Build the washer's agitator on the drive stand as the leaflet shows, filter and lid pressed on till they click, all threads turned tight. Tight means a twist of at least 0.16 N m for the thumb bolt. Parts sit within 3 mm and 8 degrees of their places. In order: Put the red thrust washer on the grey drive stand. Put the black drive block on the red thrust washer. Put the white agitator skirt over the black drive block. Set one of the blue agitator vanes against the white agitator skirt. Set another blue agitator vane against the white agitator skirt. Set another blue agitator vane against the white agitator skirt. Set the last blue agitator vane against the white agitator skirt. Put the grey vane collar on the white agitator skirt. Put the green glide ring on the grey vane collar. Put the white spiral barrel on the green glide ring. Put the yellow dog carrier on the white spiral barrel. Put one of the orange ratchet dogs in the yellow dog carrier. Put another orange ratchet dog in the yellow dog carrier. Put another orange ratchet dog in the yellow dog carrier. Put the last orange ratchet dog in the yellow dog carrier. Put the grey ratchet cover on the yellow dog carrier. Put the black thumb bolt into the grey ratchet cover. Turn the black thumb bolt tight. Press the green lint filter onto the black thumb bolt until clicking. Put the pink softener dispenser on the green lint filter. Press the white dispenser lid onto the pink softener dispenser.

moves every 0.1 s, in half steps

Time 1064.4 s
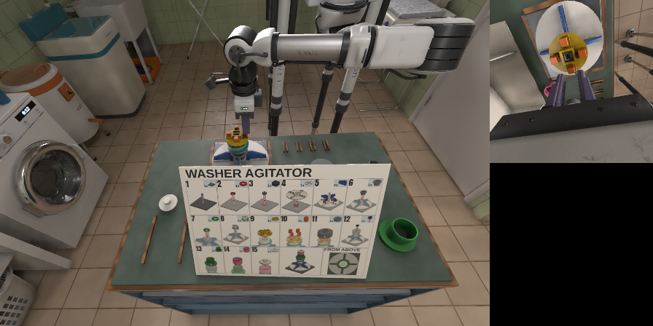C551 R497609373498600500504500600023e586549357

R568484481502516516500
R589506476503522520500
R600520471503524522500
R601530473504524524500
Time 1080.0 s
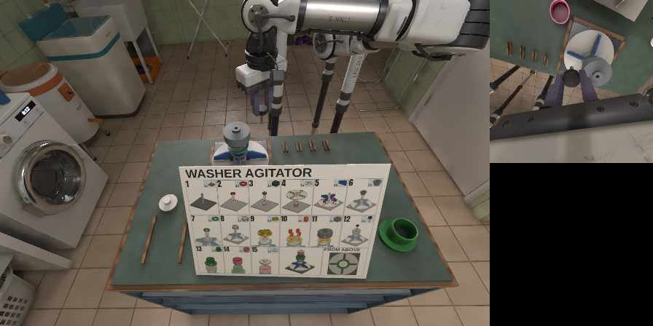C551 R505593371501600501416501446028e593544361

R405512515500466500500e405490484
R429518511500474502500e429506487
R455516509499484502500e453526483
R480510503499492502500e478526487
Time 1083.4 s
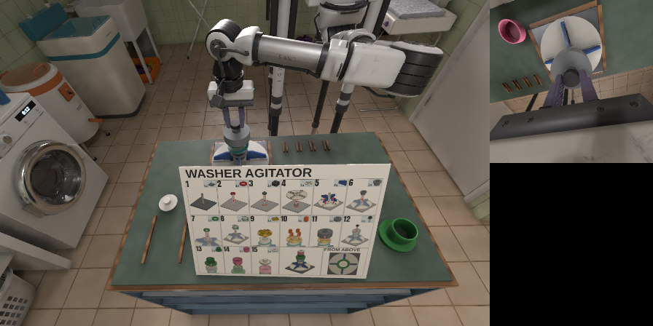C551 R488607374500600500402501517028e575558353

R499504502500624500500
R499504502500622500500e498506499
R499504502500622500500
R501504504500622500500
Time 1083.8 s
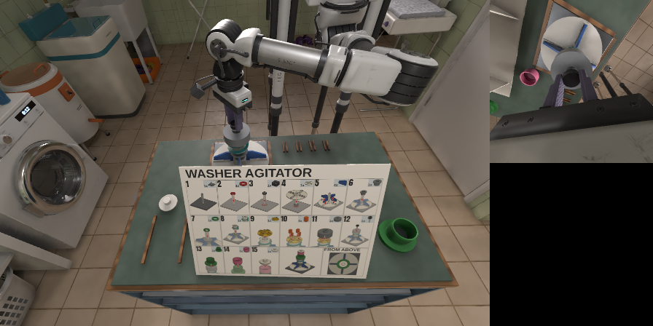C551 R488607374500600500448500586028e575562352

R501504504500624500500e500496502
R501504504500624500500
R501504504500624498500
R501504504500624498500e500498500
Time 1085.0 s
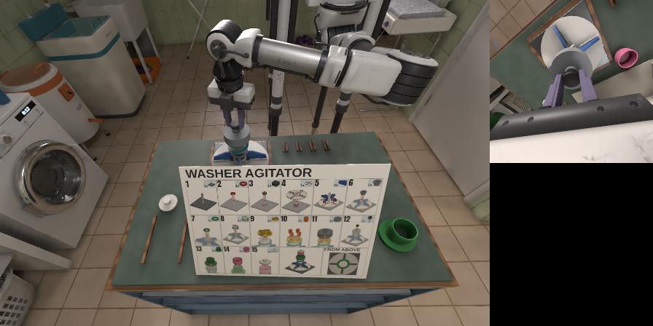C551 R488607374500600501594500466028e575562352

R502504501501624498500e500496500
R502504501500624498500
R502504501500622500500
R502504501500614500500
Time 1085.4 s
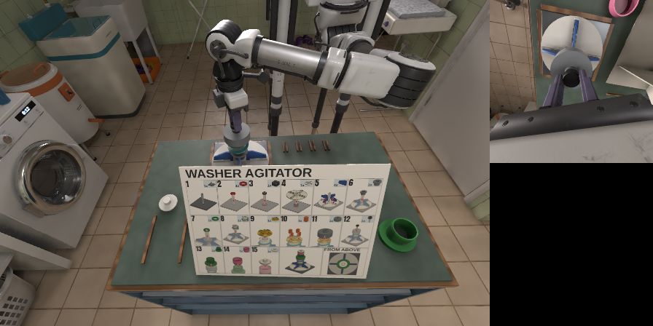C551 R488607374501600500526500404028e574564351

R502504501500576498500
hold
R502504501500508498500
hold
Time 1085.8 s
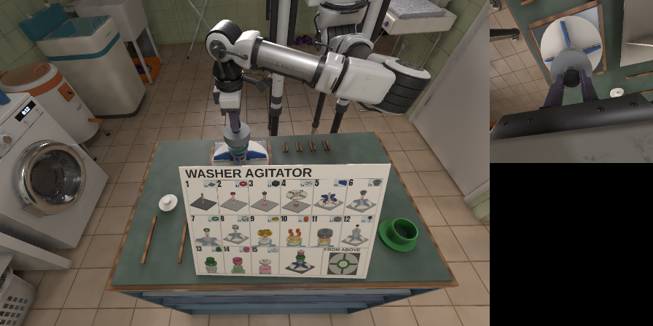C551 R488607374501600500493500400028e574566351

hold
R502504501500500500514
hold
hold
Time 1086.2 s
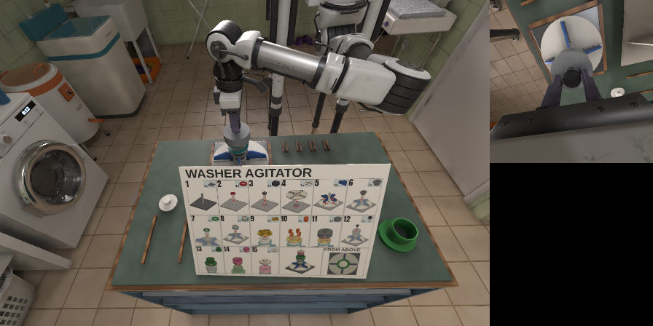C551 R489608374501600500493500400041e574566351

hold
R500500500500492498500
R500500500500450498500
R500500500500406500500
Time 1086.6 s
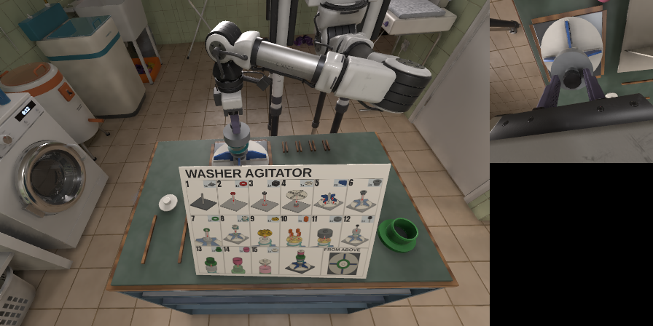C551 R489608374502600500515500401042e574565351

R500500500500380500500
R500500502500374500500
R499500502500374500500
R498500500500374500500
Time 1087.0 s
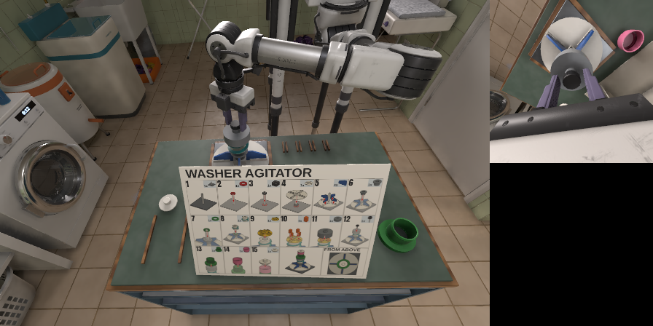C551 R489608375501600501585499448042e575559352

R498500500500374500500
R498500500500374500500
R500500500500374500500
R500498500500374500500e508480506
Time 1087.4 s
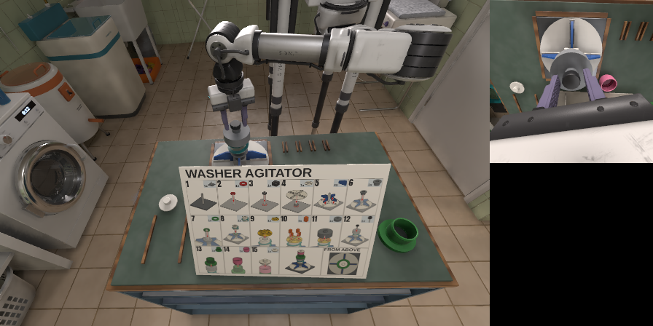C551 R489608374501600501594499534042e576551355

R500498500500374500500e501490504
R498500500500374500500e500500500
R498502499500374500500e500500500
R500500498500374500500e500506498
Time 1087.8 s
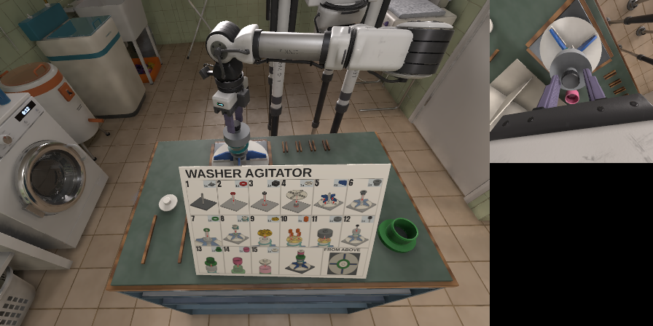C551 R488608374500600501533499594042e576550355

R500500498500374500500e500502500
R500500498500374500500e500494502
R500500498500374498500e498498500
R500500500498372499500e499492502
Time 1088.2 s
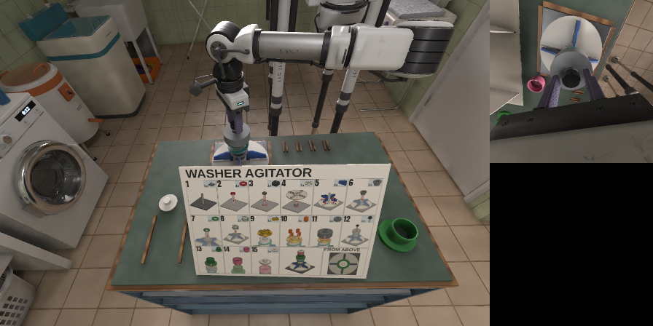C551 R488608374501600501458500591042e576549355

R500502500498374500500e498504499
R502500500500374500500e500496502
R501500498500374500500e500506498
R501500498500374498500e496498501
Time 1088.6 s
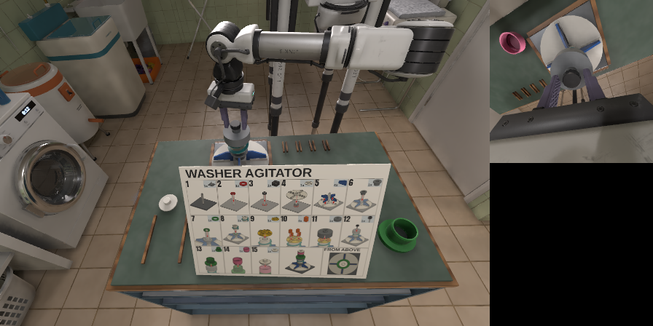C551 R489608374501600500401501513042e576549355

R500500500500374500500e498506499
R502500500500374500500e500496502
R502500501500374500500
R502498500500382498460e501466512
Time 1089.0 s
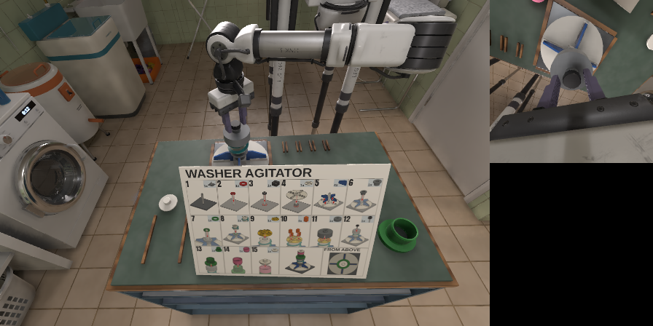C551 R489608374501600500427501432042e577548356

R500498502500422498460
R498500500500468500460
R500502500500496500462
hold
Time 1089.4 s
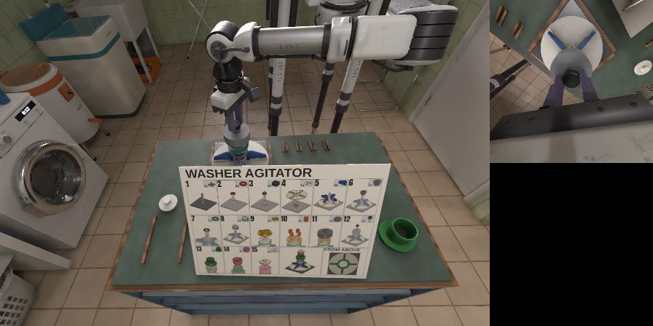C551 R489608374502600500445501416028e577545357

hold
R500502500500508500500
R500502500500550500500
R500502500500596500500
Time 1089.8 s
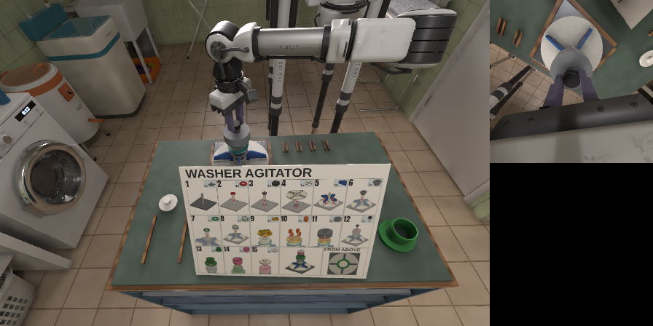C551 R489608374502600500428501430028e576546357

R498502500500622500500
R498502500500628500500e494550483
R498502500502628500500
R499502502502628500500
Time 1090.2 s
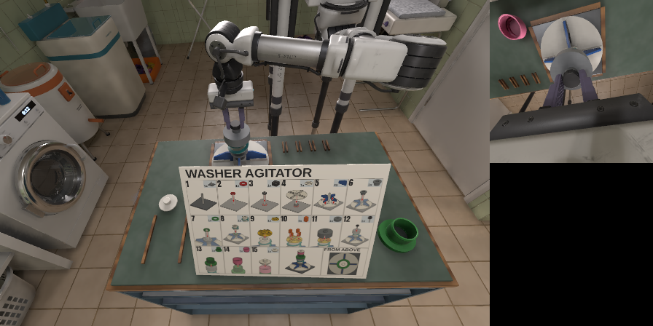C551 R488608374501600500401501511028e575555354

R499502502502628501500
R499502502500628502500
R499502502500628500500
R499502504502628500500e497522495
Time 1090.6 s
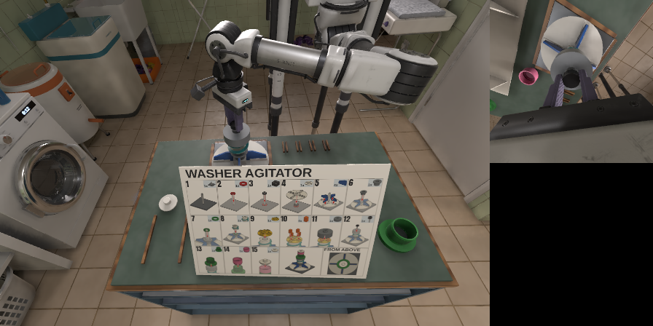C551 R488608374501600499446501584028e574561352

R499502504502628500500e500508498
R499502504502630500500
R501500504502630500500e502502500
R501500504502628500500e502500500
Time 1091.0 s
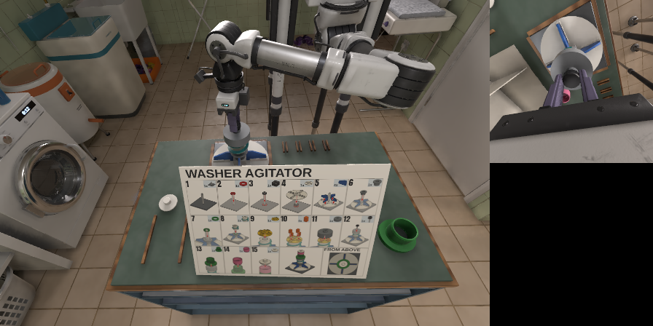C551 R488608374500600500522500598028e574563352

R501500504502628500500
R501500504502628500500e504494501
R501500504502628500500
R501500504502628500500e498508499
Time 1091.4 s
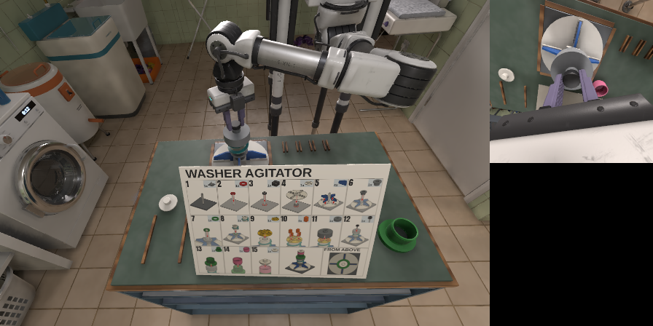C551 R488608374500600500594500534028e575562352

R501500504502630500500e498498500
R502500501502630500500
R502500501502628500500e500494502
R500500502501628498500e500488502
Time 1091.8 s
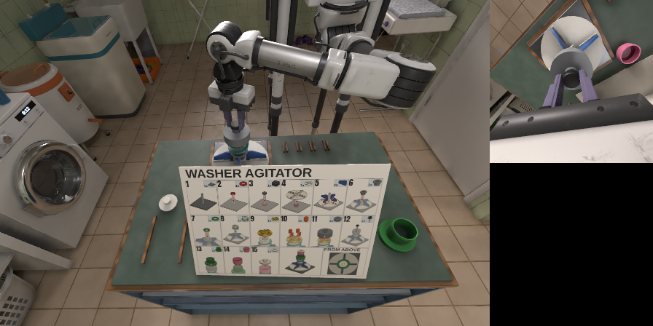C551 R488608374500600501585500448028e575563352

R500500502500628500500
R500500502500628500500
R500500500500628500500
R500500500500620500500
